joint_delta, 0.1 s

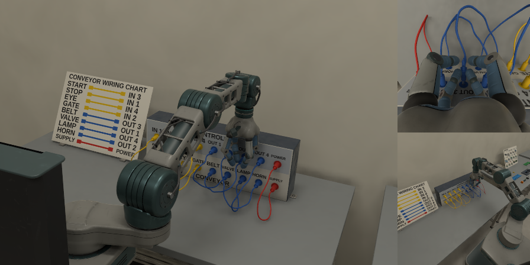R joints 74 -66 53 44 2 83 -54, 619 -235 948, -1 0 -100, 72 70 -1, 26, tips 0 -27 158, 26 0 158, 0 19 159, -19 0 159. Torso joints 571. Base. Camera -749 -604 1625, 86 33 -38, 37 -93 5

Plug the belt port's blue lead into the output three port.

R481520506487502505497485i501500500m500486493r514500493 T499 B500500500
